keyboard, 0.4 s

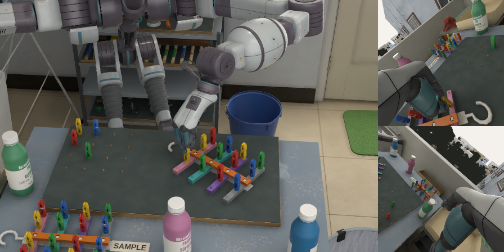R -566 877 1441, 0 100 0, 25 0 -97, 119, tips 21 -14 152, 30 130 154, 6 130 155. L -16 1145 1338, -1 100 -3, 51 4 86, 3, tips 21 -40 153, 24 -72 155, 9 -55 78. Camera 1240, -1 63 78, 100 1 0

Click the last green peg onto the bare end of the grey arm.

L> a68 r10 w8 q8 z14 thumb 0 5 0 index -1 -9 -1 middle 0 1 9
